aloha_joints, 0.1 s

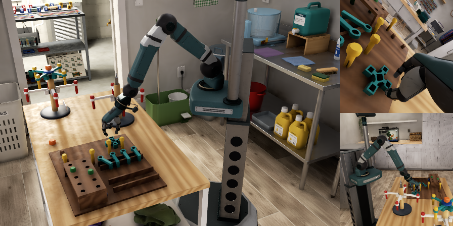R joints -31 39 115 -11 -4, 517 294 61, 2 -4 -100, 82 57 0, 20, tips 15 22 124, 16 71 125, 6 44 74. Torso joints 668. Base. Camera -40 1785 978, 15 -88 -46, -98 -17 0
[-0.549, 0.678, 2.009, -0.189, -0.075, 0.21, 0.015, 0.022, 0.124, 0.016, 0.071, 0.125, 0.006, 0.044, 0.074, 0.668, 0.000, 0.000, 0.000]

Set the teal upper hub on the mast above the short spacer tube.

[-0.549, 0.697, 2.005, -0.203, -0.075, 0.22, 0.015, 0.021, 0.124, 0.016, 0.072, 0.125, 0.006, 0.044, 0.074, 0.668, 0.000, 0.000, 0.000]
